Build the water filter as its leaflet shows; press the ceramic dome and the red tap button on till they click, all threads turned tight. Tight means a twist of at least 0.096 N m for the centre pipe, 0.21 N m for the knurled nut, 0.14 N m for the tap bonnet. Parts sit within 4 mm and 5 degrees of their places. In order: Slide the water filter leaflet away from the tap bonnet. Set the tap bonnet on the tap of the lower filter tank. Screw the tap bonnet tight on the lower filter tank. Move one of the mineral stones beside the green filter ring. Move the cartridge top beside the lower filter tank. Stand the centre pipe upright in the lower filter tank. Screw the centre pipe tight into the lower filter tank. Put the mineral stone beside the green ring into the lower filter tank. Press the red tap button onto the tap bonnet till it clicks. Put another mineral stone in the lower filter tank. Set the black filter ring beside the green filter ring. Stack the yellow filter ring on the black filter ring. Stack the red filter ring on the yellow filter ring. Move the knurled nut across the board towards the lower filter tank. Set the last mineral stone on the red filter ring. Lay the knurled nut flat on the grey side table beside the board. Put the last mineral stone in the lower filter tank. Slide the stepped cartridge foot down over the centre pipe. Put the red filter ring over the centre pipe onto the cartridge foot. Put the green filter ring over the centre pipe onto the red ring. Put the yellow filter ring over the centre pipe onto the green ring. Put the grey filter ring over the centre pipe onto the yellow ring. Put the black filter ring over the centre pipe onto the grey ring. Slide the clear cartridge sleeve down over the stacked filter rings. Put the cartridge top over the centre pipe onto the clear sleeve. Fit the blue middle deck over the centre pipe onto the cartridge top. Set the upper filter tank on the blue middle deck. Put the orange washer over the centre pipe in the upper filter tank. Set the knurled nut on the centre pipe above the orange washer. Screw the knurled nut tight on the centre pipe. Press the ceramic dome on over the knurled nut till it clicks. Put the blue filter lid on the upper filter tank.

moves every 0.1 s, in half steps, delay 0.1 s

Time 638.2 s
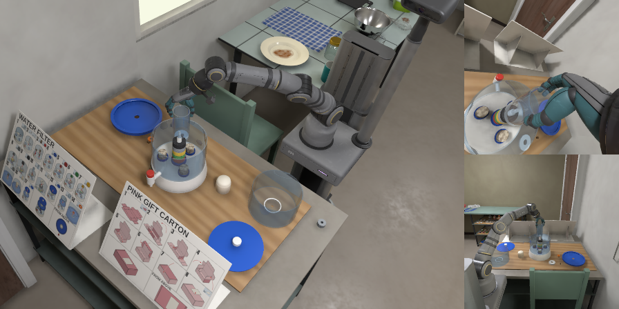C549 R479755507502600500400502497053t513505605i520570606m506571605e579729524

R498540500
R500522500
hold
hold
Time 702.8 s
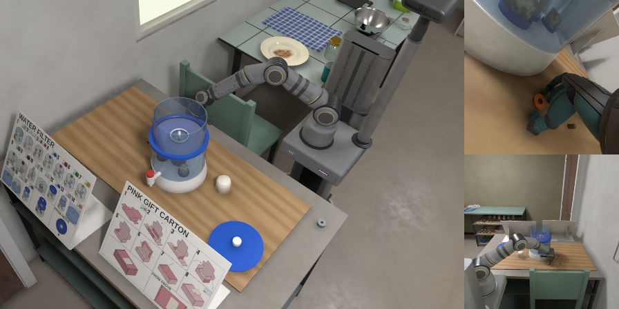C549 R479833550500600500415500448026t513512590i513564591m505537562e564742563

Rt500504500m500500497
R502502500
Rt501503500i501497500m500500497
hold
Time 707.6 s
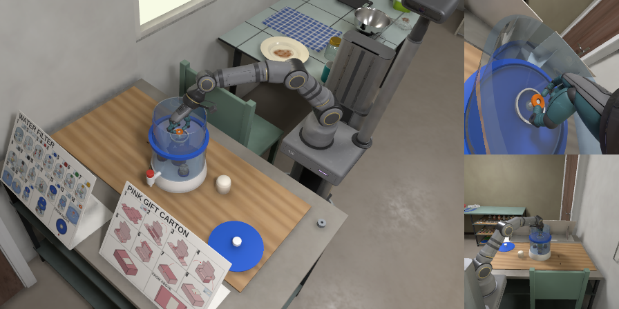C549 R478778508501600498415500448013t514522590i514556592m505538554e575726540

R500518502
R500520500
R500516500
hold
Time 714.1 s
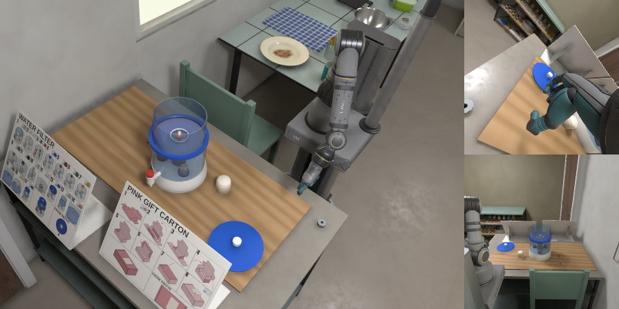C549 R597796463500600500428500430027t513512591i513567592m505536562e611687534

R620568456500494500500
R606578461500494500500e468574383
R575588473
R543594485
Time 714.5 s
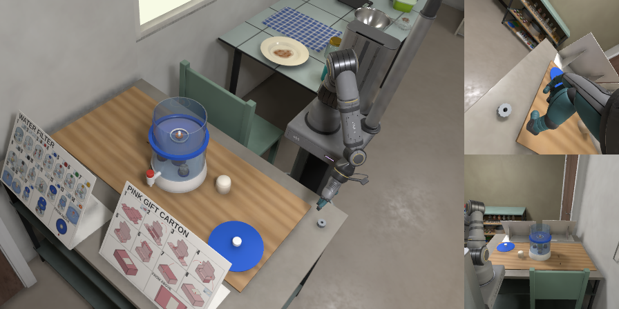C549 R615807456499600501431500428027t513512591i513567592m505536562e605695517

R515584494
R502568500
R498542502
hold
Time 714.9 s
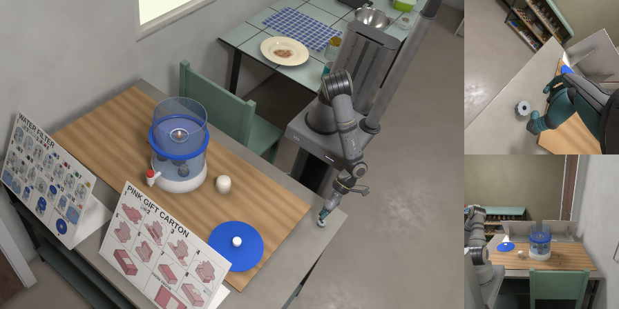C549 R619820455499600500431500428027t513512591i513567592m505536562e602706504

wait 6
R498498500
hold
hold
Rt500499501i500501501m500500501
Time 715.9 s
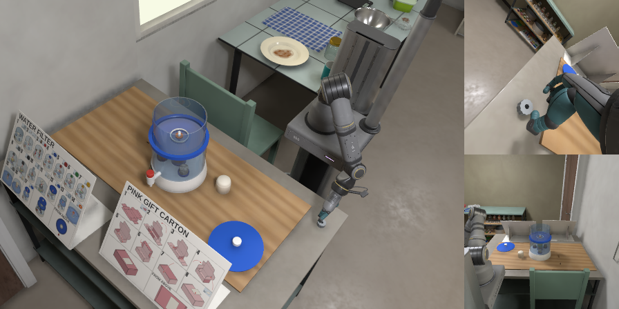C549 R618821455499600500431500428027t513512591i513567592m505536562e602708502

Rt501496507i500506508m499501510
Rt502489512i502514512m499511528
Rt502482511i503516510m499535539
Rt499482506i506514505m501547531
Rt499489501i504507501m501542514
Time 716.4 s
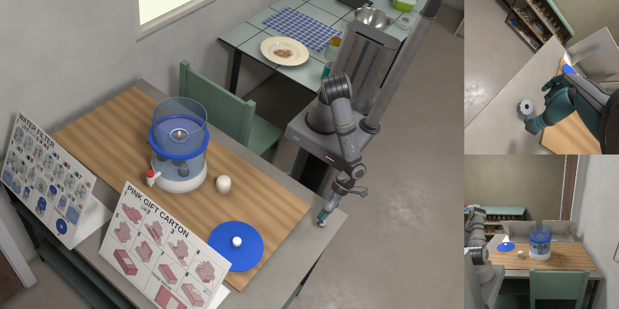C549 R618821455499600500431500428050t515501602i515581603m504547591e602708502

Rt498495499i504504500m501524502
Ri502501500
hold
hold
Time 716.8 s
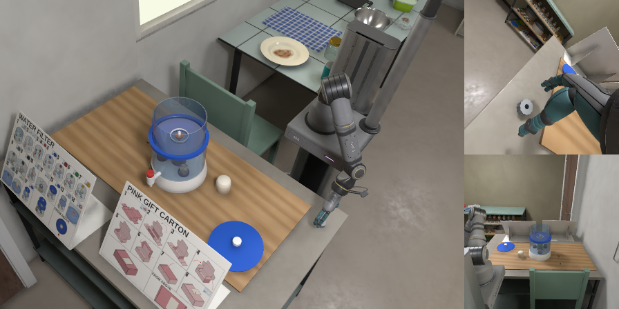C549 R618821455499600500431500428080t513490603i520589604m505588605e602708502

hold
R498510500500498498500t500509501i500497501m500496500
R498522500t500515501i500491501m500490500
R498532500t500516501i500488501m500488500
R500538500t500514500i500489500m500488500
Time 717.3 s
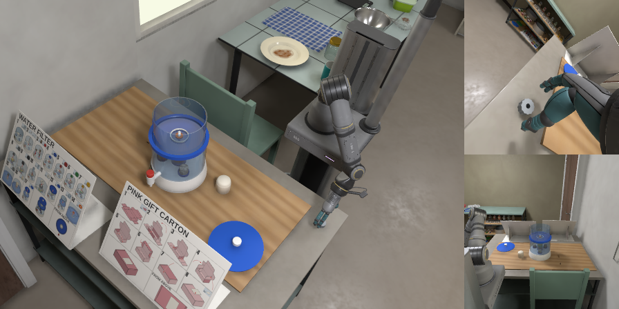C549 R618823455500600500431500427070t513500604i520582606m505582605e601709502

R498542500t500506500i500490499m500488500
R500542502t500502500i500495500m500497500
R498530500t500506500i500499500m500498500
Rt500503500i500498500m500498500
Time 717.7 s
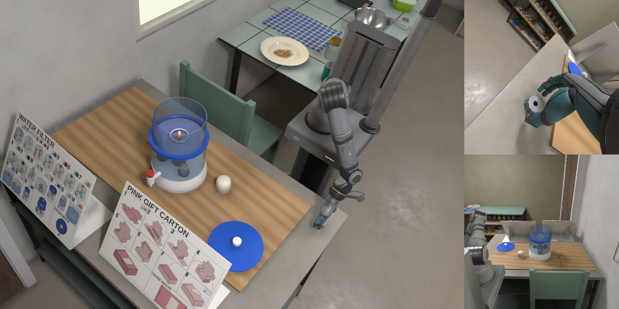C549 R618829455500600500432500427051t513509604i520572605m505572605e601714498

R498506500i500499500m500499500
Rt500505500i500496500m500497500
Rt499500500i500496500m500497500
Rt500503500i500498500m500498500
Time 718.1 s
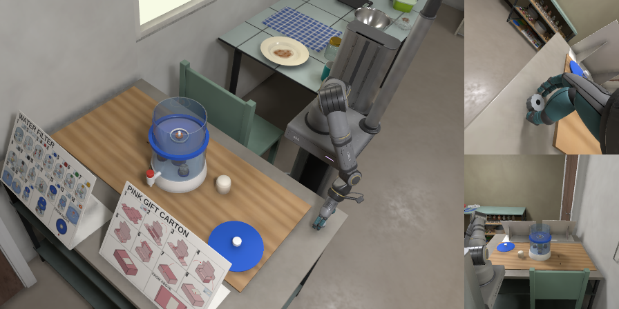C549 R618831455500600500432500427045t513512604i520570605m505570605e601716497

Rt500501500i500498500m500498500
Rt500504500i500495500m500495500
Rt500504500
Ri500495500m500495500
Rt500503500i500495500m500495500
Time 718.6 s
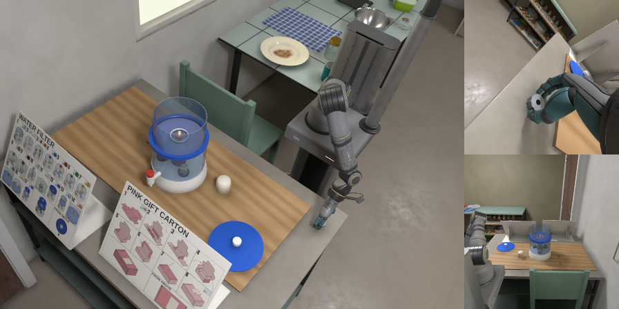C549 R618831455500600500432500427035t513516604i520564605m505565605e601716497

Rt500503500i500495500m500495500
Rt500503500i500495500m500495500
Rt500499500i500499500m500495500
Rt500501500i500499500m500499500
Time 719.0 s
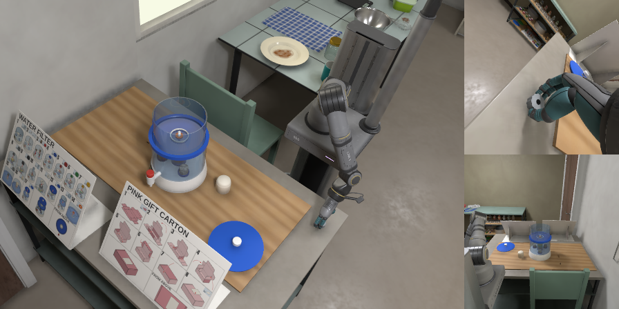C549 R618831455500600500432500427028t513519604i520560606m505560605e601716497

Rt500507499i500497499m500499499
Rt501510498i499496499m500498499
Rt500507499i499497499m500498499
Rt500507499i499496499m500497499
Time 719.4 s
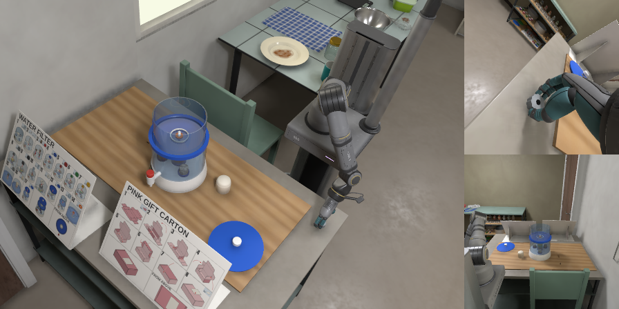C549 R618831455500600500432500427027t513519604i520558605m505559605e601716497

Rm500496499
hold
hold
R496480502t501508498
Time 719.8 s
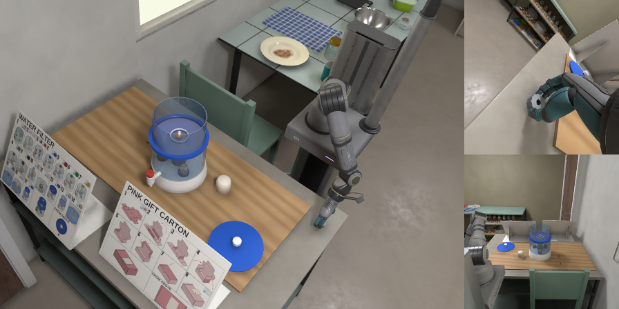C549 R618831455500600500432500427026t513519605i520558605m505558605e601716497

R490458503
R467438512500504500500i500495499
R440426523500508500500
R413422532500514500500t501508498
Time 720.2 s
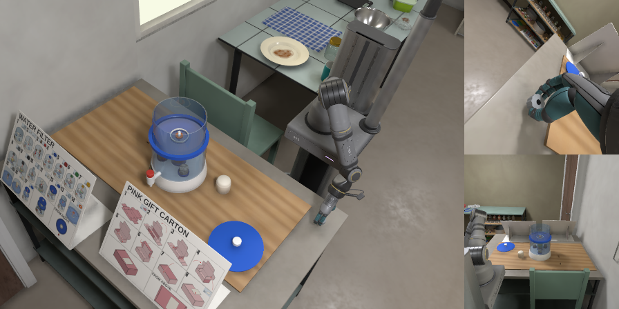C549 R616825456500600500431500428026t513520604i520558605m505558605e600712500

R396420539500516500500t501509498
R386420542500516500500
R382420544500516500500m500495498
R380418544500518500500
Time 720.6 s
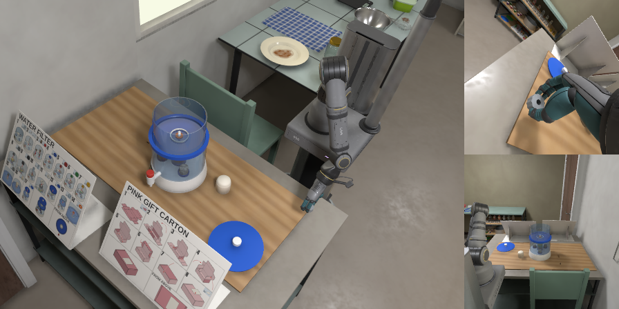C549 R601812461500600500426500433026t513520604i520558605m505558605e599699514

R380418544500518500500
R380418544500518500500
R382420544500516500500
R382420544500518500500
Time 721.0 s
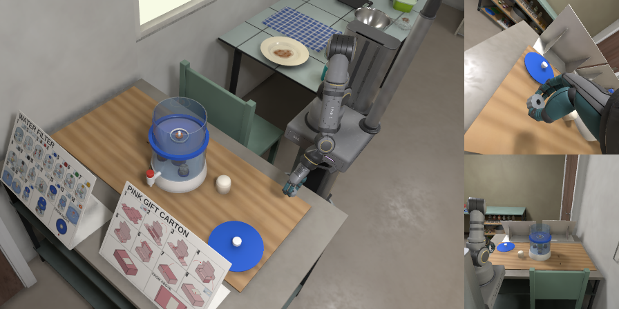C549 R585801468500600500420500440026t513520604i520558605m505558605e605689530

R382420542498516500500
R382418542498518502500
R380418542498516502500
R380418542500516502500
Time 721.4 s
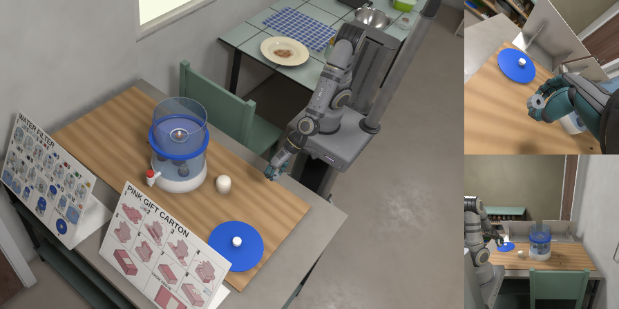C549 R564788475500600499414500448026t513520604i520558605m505558605e612686539

R380418542500516500500
R382418542500516500500
R382418544500516500500
R382418544500516500500
